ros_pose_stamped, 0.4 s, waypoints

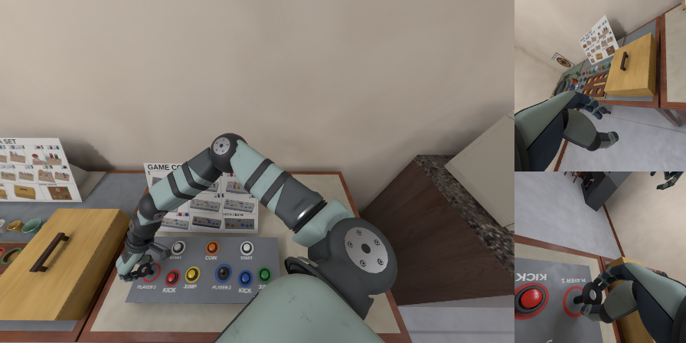R 435 134 917, 0 0 -100, 2 100 0, 36, tips 13 13 105, 20 63 105, 5 62 105, -8 35 49. L 340 464 1113, 0 0 -100, -98 -17 0, 34, tips 13 -16 105, 20 -62 105, 5 -62 106, -8 -34 55. Base. Head -42 49. Camera 112 -49 1518, 48 -44 -76, -67 -74 0
right_pose: {position: {x: 0.4349, y: 0.1344, z: 0.9172}, orientation: {x: 0.008, y: 1.000, z: 0.000, w: 0.000}}
right_gripper: {position: 0.0361}
right_thumb: {thumb_x: 0.0130, thumb_y: 0.0135, thumb_z: 0.1047}
right_index: {index_x: 0.0201, index_y: 0.0627, index_z: 0.1052}
right_middle: {middle_x: 0.0052, middle_y: 0.0617, middle_z: 0.1050}
right_ring: {ring_x: -0.0083, ring_y: 0.0349, ring_z: 0.0492}
left_pose: {position: {x: 0.3400, y: 0.4643, z: 1.1130}, orientation: {x: 0.766, y: -0.642, z: 0.000, w: 0.001}}
left_gripper: {position: 0.0337}
left_thumb: {thumb_x: 0.0126, thumb_y: -0.0159, thumb_z: 0.1045}
left_index: {index_x: 0.0197, index_y: -0.0621, index_z: 0.1052}
left_middle: {middle_x: 0.0052, middle_y: -0.0624, middle_z: 0.1056}
left_ring: {ring_x: -0.0081, ring_y: -0.0340, ring_z: 0.0551}
base: {forward: 0.0000, left: 0.0000, turn_left: 0.000}
head: {pan: -0.732, tilt: 0.858}

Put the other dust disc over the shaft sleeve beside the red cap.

right_pose: {position: {x: 0.4353, y: 0.1345, z: 0.9142}, orientation: {x: 0.009, y: 1.000, z: 0.000, w: 0.001}}
right_gripper: {position: 0.0213}
right_thumb: {thumb_x: 0.0133, thumb_y: 0.0199, thumb_z: 0.1038}
right_index: {index_x: 0.0191, index_y: 0.0593, index_z: 0.1051}
right_middle: {middle_x: 0.0052, middle_y: 0.0585, middle_z: 0.1042}
right_ring: {ring_x: -0.0082, ring_y: 0.0345, ring_z: 0.0499}
left_pose: {position: {x: 0.3400, y: 0.4643, z: 1.1131}, orientation: {x: 0.766, y: -0.642, z: 0.000, w: 0.001}}
left_gripper: {position: 0.0336}
left_thumb: {thumb_x: 0.0127, thumb_y: -0.0155, thumb_z: 0.1045}
left_index: {index_x: 0.0205, index_y: -0.0616, index_z: 0.1053}
left_middle: {middle_x: 0.0053, middle_y: -0.0628, middle_z: 0.1059}
left_ring: {ring_x: -0.0081, ring_y: -0.0343, ring_z: 0.0552}
base: {forward: 0.0000, left: 0.0001, turn_left: 0.000}
